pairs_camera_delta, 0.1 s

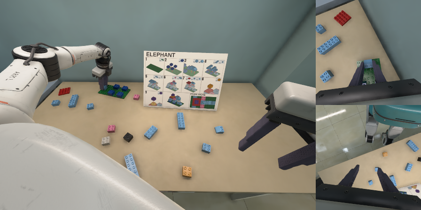R 244 112 266, 0 69 73, -87 -37 34, 70. L -363 -126 772, -33 57 75, 29 -70 65, 30. Base. Head 30 47. Camera 503, 0 -69 -73

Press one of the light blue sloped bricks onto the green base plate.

R: position x=+0 y=+0 z=+0 | L: position x=+0 y=+0 z=+0 rotation rx=+0.0 ry=+0.1 rz=-0.1 grip=+11 | base forward=+0 left=+0 turn_left=+0.0
